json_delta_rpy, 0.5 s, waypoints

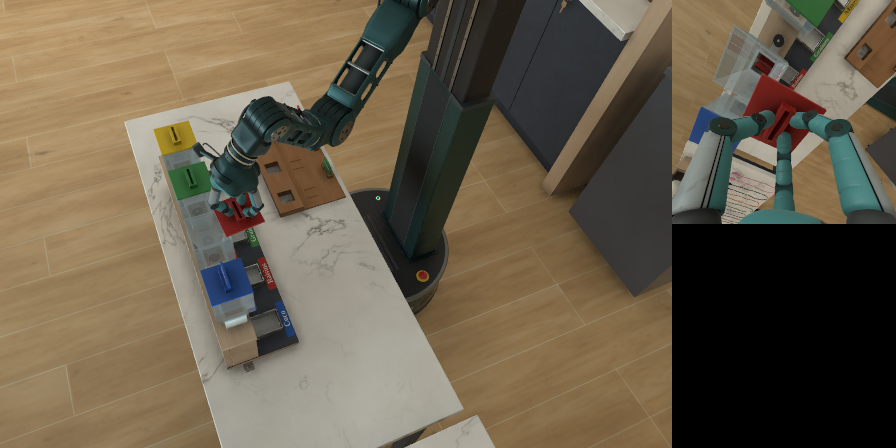R 579 250 370, 1 0 -100, -100 -7 -1, 20, tips 0 -21 153, 14 8 152, -15 9 151. Base. Camera 718 933 1347, -27 -49 -83, -92 40 6

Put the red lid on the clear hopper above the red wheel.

{"arm": {"position": {"x": 63.0, "y": -17.7, "z": -0.7}, "rotation": {"roll": -0.1, "pitch": -0.7, "yaw": -3.4}, "grip": 0.04, "thumb": {"thumb_x": 0.0, "thumb_y": 12.0, "thumb_z": -5.0}, "index": {"index_x": -5.0, "index_y": -9.0, "index_z": -3.9}, "middle": {"middle_x": 2.0, "middle_y": -7.0, "middle_z": -2.0}}, "base": {"forward": 0.3, "left": 0.0, "turn_left": 0.0}}
